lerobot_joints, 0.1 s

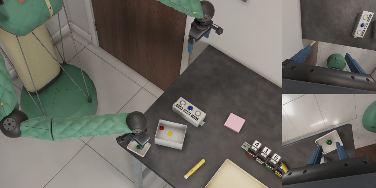R joints 60 25 -67 78 -119 93 -41, 890 -95 855, 0 0 -100, -100 4 0, 44. L joints 123 -17 143 97 55 51 129, 814 398 1056, 0 0 -100, 0 -100 0, 110. Torso joints 754. Camera 1417 -590 2465, -37 37 -85, 73 69 -2
{"right_j1.pos": 59.9, "right_j2.pos": 24.9, "right_j3.pos": -66.6, "right_j4.pos": 78.4, "right_j5.pos": -118.7, "right_j6.pos": 92.7, "right_j7.pos": -40.6, "right_grip.pos": 40, "left_j1.pos": 123.4, "left_j2.pos": -17.4, "left_j3.pos": 142.6, "left_j4.pos": 96.7, "left_j5.pos": 54.9, "left_j6.pos": 51.3, "left_j7.pos": 128.5, "left_grip.pos": 100, "t1.pos": 753.8}

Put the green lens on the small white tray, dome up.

{"right_j1.pos": 61.7, "right_j2.pos": 25.2, "right_j3.pos": -64.8, "right_j4.pos": 80.6, "right_j5.pos": -117.4, "right_j6.pos": 96.4, "right_j7.pos": -39.8, "right_grip.pos": 55, "left_j1.pos": 123.4, "left_j2.pos": -17.4, "left_j3.pos": 142.6, "left_j4.pos": 96.7, "left_j5.pos": 54.9, "left_j6.pos": 51.3, "left_j7.pos": 128.5, "left_grip.pos": 100, "t1.pos": 753.9}
